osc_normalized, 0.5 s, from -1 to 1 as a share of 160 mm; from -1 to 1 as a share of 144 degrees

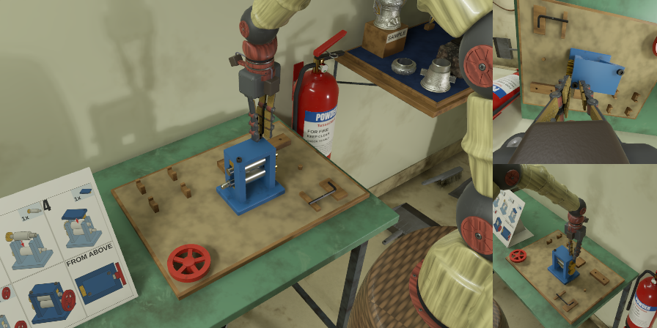R 619 -104 183, 0 0 -100, -4 100 0, 19. Base. Camera -43 548 880, 56 -51 -65, -69 -73 -2

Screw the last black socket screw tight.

[0.009, -0.005, 0.002, 0.000, -0.002, 0.383, 0.71, 0.000, 0.000, 0.000]
